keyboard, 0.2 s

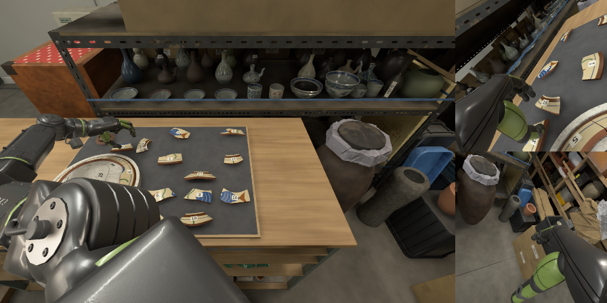R 471 228 -114, 0 100 0, 71 0 70, 96, tips 15 -12 123, 21 106 124, 4 106 125, -13 107 122, -28 104 102. L -397 512 561, 24 94 25, -65 34 -68, 52, tips 15 -13 124, 24 -80 125, 6 -80 126, -10 -40 66, -22 -39 60. Base. Head 46 46. Camera 592, 0 72 70, 100 0 0

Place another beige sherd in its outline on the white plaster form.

L> a8 r8 w4 k4 q12 j3
